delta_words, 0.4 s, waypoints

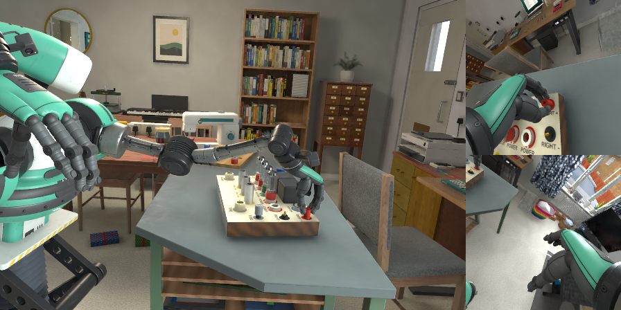R -236 148 441, 1 100 0, 99 -1 -15, 96, tips 15 -12 123, 21 106 124, 4 106 125, -13 107 122, -28 104 102. L 222 358 874, -1 100 -1, -86 -1 -51, 11, tips 15 -33 124, 23 -59 125, 7 -59 125, -10 -40 63, -21 -39 57. Base. Camera 433, 1 24 97, 100 -5 0

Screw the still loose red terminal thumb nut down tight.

R away 1 L right 1 up 1 away 1 tipnear 1 cw 52 close 11t501482494i499508497m499508496r500500496l500499496 B500500500
